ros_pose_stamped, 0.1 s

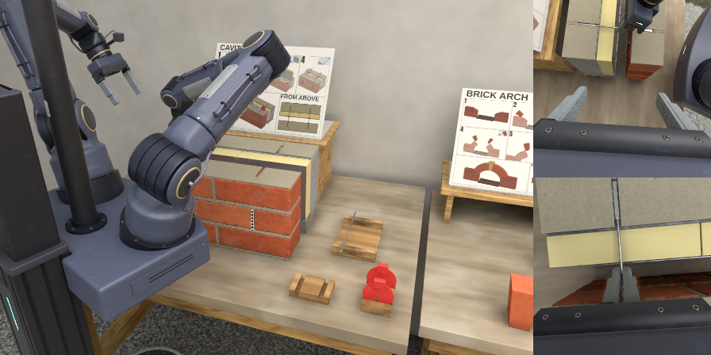R 396 117 231, 35 14 -93, 38 -93 0, 3. L 303 315 393, 20 -48 -86, -93 -37 0, 101. Base. Camera -400 -891 766, 66 61 -44, 67 -74 -2
right_pose: {position: {x: 0.3961, y: 0.1165, z: 0.2310}, orientation: {x: -0.963, y: -0.188, z: -0.189, w: 0.037}}
right_gripper: {position: 0.0028}
left_pose: {position: {x: 0.3027, y: 0.3146, z: 0.3930}, orientation: {x: 0.798, y: -0.540, z: 0.222, w: 0.147}}
left_gripper: {position: 0.1005}
base: {forward: 0.0000, left: 0.0000, turn_left: 0.000}

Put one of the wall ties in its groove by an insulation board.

right_pose: {position: {x: 0.3960, y: 0.1164, z: 0.2303}, orientation: {x: -0.963, y: -0.188, z: -0.188, w: 0.037}}
right_gripper: {position: 0.0178}
base: {forward: 0.0001, left: 0.0001, turn_left: 0.000}
